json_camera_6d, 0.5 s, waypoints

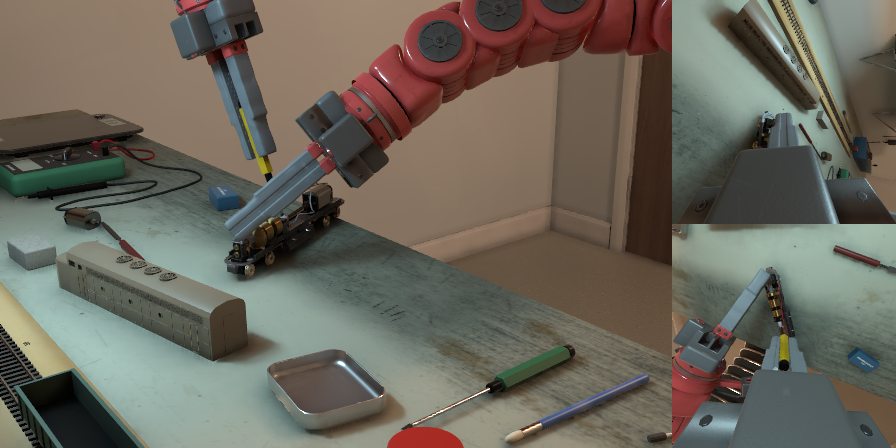R -76 -77 822, 31 94 16, -65 8 76, 10. L -84 1 752, -76 65 -7, -64 -76 -14, 0. Camera 1140, -3 -95 -32
{"right": {"position": [-0.076, -0.077, 0.822], "rotation": [-0.696, 0.339, -0.633, -0.648, 0.084, 0.757], "gripper": 0.010}, "left": {"position": [-0.084, 0.001, 0.752], "rotation": [0.143, 0.060, -0.988, -0.635, -0.760, -0.138], "gripper": 0.000}}

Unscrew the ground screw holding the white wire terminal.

{"right": {"position": [-0.074, -0.075, 0.821], "rotation": [-0.697, 0.339, -0.633, -0.647, 0.083, 0.758], "gripper": 0.001}, "left": {"position": [-0.084, 0.002, 0.752], "rotation": [0.142, 0.061, -0.988, -0.638, -0.757, -0.138], "gripper": 0.000}}
